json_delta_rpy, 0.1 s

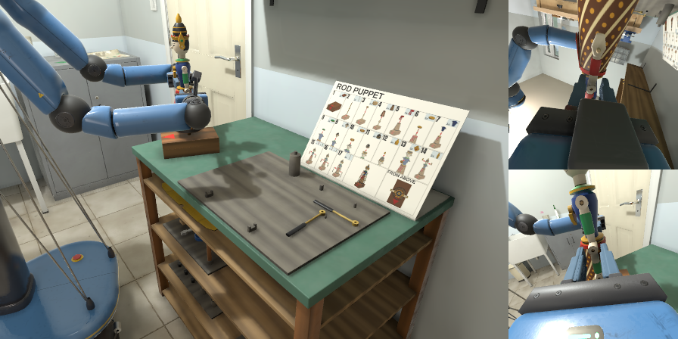R 585 -82 227, 7 100 0, 100 -7 -1, 28. L 594 56 227, -7 -100 0, 100 -7 0, 28. Base. Camera 396 -1205 520, 31 83 -45, 94 -35 0

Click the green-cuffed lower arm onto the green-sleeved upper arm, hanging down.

{}
